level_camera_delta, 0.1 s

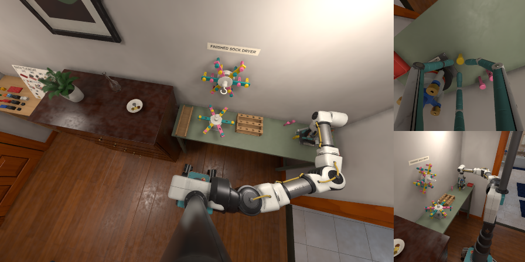R 795 954 336, 10 99 4, -34 0 94, 34, tips 0 -23 200, 20 12 200, -20 12 200. Base. Camera 1852, -1 93 36, 100 1 0

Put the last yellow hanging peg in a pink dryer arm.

R500519501500500500501t500500500i501500500m500500500 B500500500
